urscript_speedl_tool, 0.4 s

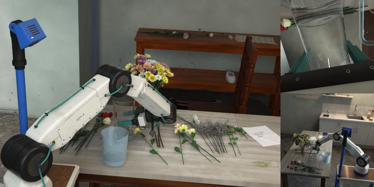R -53 868 1866, -93 26 24, -24 6 -97, 89. Camera 1000, 1 37 93, 100 -3 0

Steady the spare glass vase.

speedl(in_tool([0.038, 0.004, 0.010, -0.03, -0.01, 0.13]), a=5)
rq_move(74)
